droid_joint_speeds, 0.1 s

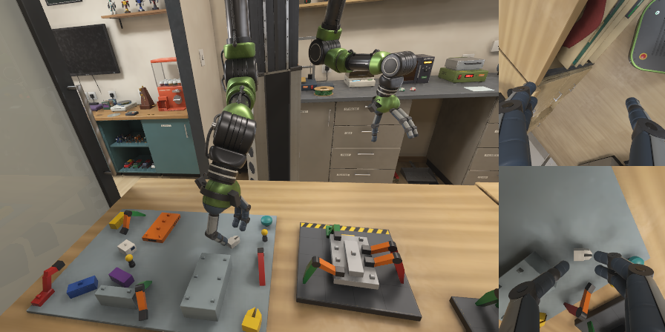R joints 28 -2 89 -23 -60 -136, 425 -437 904, -4 8 -100, -42 90 9, 36, tips 0 -27 146, 12 26 146, -12 26 147. L joints 0 -25 117 0 -107 0, 330 220 948, 42 0 -91, -91 0 -42, 126, tips 0 75 145, 12 -74 147, -12 -74 147. Torso joints 823. Base. Camera 841 -559 1312, -80 35 -48, 44 89 -8

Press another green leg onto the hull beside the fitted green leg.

[0.01, -0.06, 0.47, 0.09, -0.37, -0.19, 0.79, 0.000, 0.000, 0.000, 0.000, -0.010, 0.000, 0.000, -0.010, 0.000, 0.00, 0.00, 0.00, 0.00, 0.00, 0.00, 0.00, 0.000, 0.000, 0.000, 0.000, 0.000, 0.000, 0.000, 0.000, 0.000, 0.000, 0.000, 0.000, 0.00]
